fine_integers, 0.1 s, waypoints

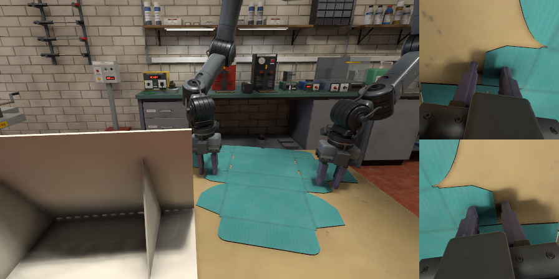R 311 -255 14, -2 9 -100, 18 -98 -9, 36. L 244 101 14, 1 -8 -100, 18 -98 8, 35. Base. Camera 892 -5 364, -86 -36 -36, -39 92 -1
31144,-25541,1446,-30379,-2773,119,3561,24440,10118,1439,30439,2831,103,3452,0,0,0

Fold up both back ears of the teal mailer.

31018,-24598,1254,-30334,-2833,-55,3504,24717,9057,1234,30414,2709,306,3468,-21,20,-4
